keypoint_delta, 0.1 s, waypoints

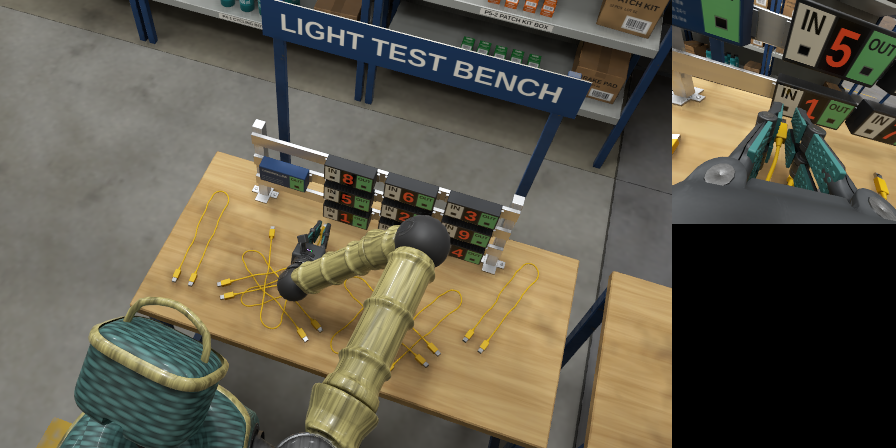R 12 1659 1035, 32 30 90, 94 1 -33, 15. Base. Camera 2591, 3 84 54, 100 -3 0

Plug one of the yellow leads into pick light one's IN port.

R501499501513501495486500505 B500500500
